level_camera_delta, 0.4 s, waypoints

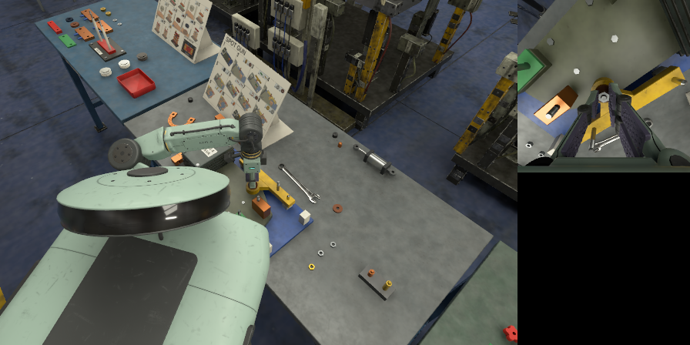R -20 920 688, 1 100 0, -5 0 100, 16. Base. Camera 1005, 0 79 62, 100 0 0

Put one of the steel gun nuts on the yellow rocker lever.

R500502501500594500491 B500500500
